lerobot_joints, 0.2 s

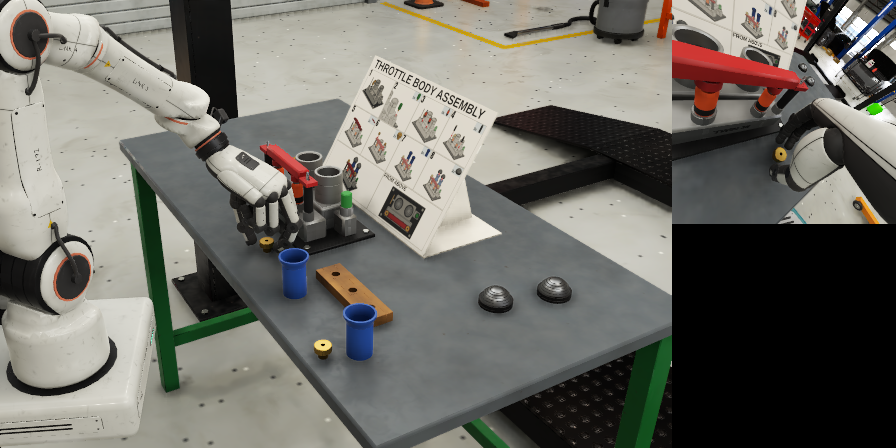R joints -57 -4 131 -66 67 93, 396 265 30, 3 -2 -100, 90 -43 4, 40, tips 21 35 177, 34 97 178, 9 97 178, -14 57 94, -30 55 84. Torso joints 360. Base. Camera 401 -1045 764, 9 87 -48, 99 -10 0
{"j1.pos": -57.0, "j2.pos": -3.8, "j3.pos": 131.5, "j4.pos": -66.3, "j5.pos": 67.2, "j6.pos": 92.7, "grip.pos": 29, "thumb_x.pos": 21.0, "thumb_y.pos": 35.5, "thumb_z.pos": 177.0, "index_x.pos": 33.8, "index_y.pos": 97.1, "index_z.pos": 178.3, "middle_x.pos": 9.0, "middle_y.pos": 96.9, "middle_z.pos": 178.0, "ring_x.pos": -14.1, "ring_y.pos": 57.5, "ring_z.pos": 93.8, "little_x.pos": -30.1, "little_y.pos": 55.4, "little_z.pos": 84.3, "t1.pos": 359.8, "forward.pos": 0.0, "left.pos": 0.0, "turn_left.pos": 0.0}

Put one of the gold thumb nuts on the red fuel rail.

{"j1.pos": -57.0, "j2.pos": -3.9, "j3.pos": 131.5, "j4.pos": -66.3, "j5.pos": 67.1, "j6.pos": 92.7, "grip.pos": 26, "thumb_x.pos": 21.0, "thumb_y.pos": 40.5, "thumb_z.pos": 176.9, "index_x.pos": 33.8, "index_y.pos": 93.1, "index_z.pos": 178.3, "middle_x.pos": 9.0, "middle_y.pos": 93.9, "middle_z.pos": 178.0, "ring_x.pos": -14.2, "ring_y.pos": 57.5, "ring_z.pos": 93.8, "little_x.pos": -29.7, "little_y.pos": 55.4, "little_z.pos": 84.4, "t1.pos": 359.8, "forward.pos": 0.1, "left.pos": 0.1, "turn_left.pos": 0.0}
